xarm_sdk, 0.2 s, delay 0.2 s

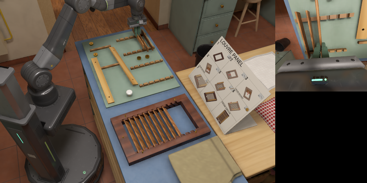R 608 -387 972, 1 -1 -100, -59 81 -1, 5. Base. Camera -695 -747 2001, 62 17 -76, 27 -96 0
arm.set_servo_cartesian([607.7, -387.4, 972.4, -179.5, 0.2, -143.8])
arm.set_gripper_position(37)
base.move(0.0, 0.0, 0.0)

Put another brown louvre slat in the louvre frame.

arm.set_servo_cartesian([527.4, -429.0, 989.1, -174.1, 0.6, -143.2])
arm.set_gripper_position(0)
